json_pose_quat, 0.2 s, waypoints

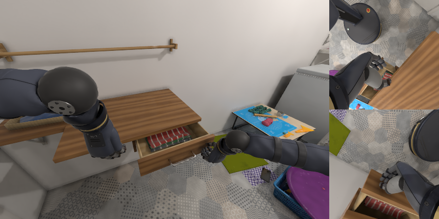R 547 -215 735, 86 26 -44, -42 -13 -90, 3, tips 15 38 124, 21 56 126, 4 56 125, -12 56 121, -28 58 109. L 412 168 942, 82 7 -57, 57 4 82, 40, tips 15 -19 124, 21 -75 125, 4 -74 125, -13 -74 121, -28 -77 109. Base. Head 0 33. Camera 139 0 1219, 84 0 -54, 0 -100 0
{"right": {"position": [0.547, -0.215, 0.735], "rotation": [0.426, -0.680, 0.506, -0.316], "gripper": 0.003, "thumb": [0.015, 0.038, 0.124], "index": [0.021, 0.056, 0.126], "middle": [0.004, 0.056, 0.125], "ring": [-0.012, 0.056, 0.121], "little": [-0.028, 0.058, 0.109]}, "left": {"position": [0.412, 0.168, 0.942], "rotation": [0.313, 0.602, 0.651, 0.341], "gripper": 0.040, "thumb": [0.015, -0.019, 0.124], "index": [0.021, -0.075, 0.125], "middle": [0.004, -0.074, 0.125], "ring": [-0.013, -0.074, 0.121], "little": [-0.028, -0.077, 0.109]}, "base": [0.000, 0.000, 0.000], "head": [0.001, 0.575]}

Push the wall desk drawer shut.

{"right": {"position": [0.572, -0.204, 0.736], "rotation": [0.447, -0.670, 0.494, -0.328], "gripper": 0.011, "thumb": [0.013, 0.030, 0.126], "index": [0.021, 0.056, 0.125], "little": [-0.027, 0.058, 0.109]}, "left": {"position": [0.412, 0.169, 0.942], "index": [0.021, -0.075, 0.126], "ring": [-0.013, -0.075, 0.121], "little": [-0.027, -0.076, 0.109]}}
